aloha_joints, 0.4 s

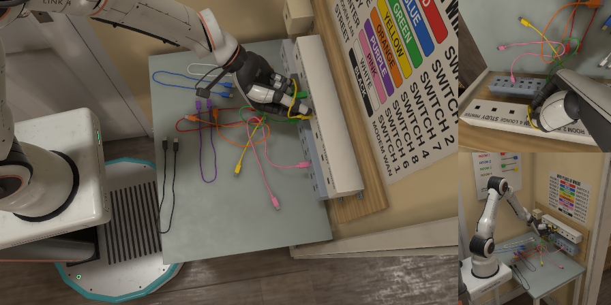R joints -22 28 115 104 -48 154, 693 17 231, 76 -65 -2, 8 13 -99, 0, tips 20 51 177, 23 79 179, 9 64 90, -15 61 80, -32 59 72. Torso joints 556. Camera 450 -269 920, 7 32 -95, 97 -24 -1
[-0.392, 0.483, 2.014, 1.819, -0.837, 2.696, 0.00, 0.020, 0.051, 0.177, 0.023, 0.079, 0.179, 0.009, 0.064, 0.090, -0.015, 0.061, 0.080, -0.032, 0.059, 0.072, 0.556]

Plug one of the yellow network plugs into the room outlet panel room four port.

[-0.391, 0.485, 2.010, 1.824, -0.839, 2.694, 0.03, 0.021, 0.048, 0.176, 0.022, 0.086, 0.178, 0.008, 0.061, 0.104, -0.014, 0.057, 0.094, -0.031, 0.056, 0.082, 0.556]
